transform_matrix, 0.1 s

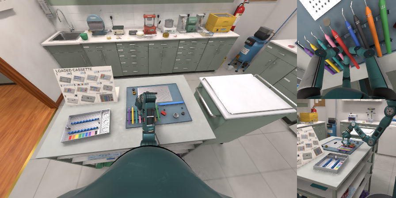R 502 57 48, 0 0 -100, -78 -63 0, 20, tips 0 -19 153, 14 8 153, -17 10 153. Base. Camera 106 2 693, 63 2 -78, 3 -100 0
matrix: 0.631 -0.776 0.002 0.502 -0.776 -0.631 -0.001 0.057 0.002 -0.001 -1.000 0.048; gripper: 0.020; thumb: 0.000 -0.019 0.153; index: 0.014 0.008 0.153; middle: -0.017 0.010 0.153
base: 0.000 0.000 0.000

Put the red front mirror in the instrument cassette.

matrix: 0.667 -0.745 0.029 0.508 -0.744 -0.667 -0.031 0.058 0.043 -0.001 -0.999 0.069; gripper: 0.019; index: 0.013 0.007 0.152; middle: -0.017 0.009 0.153
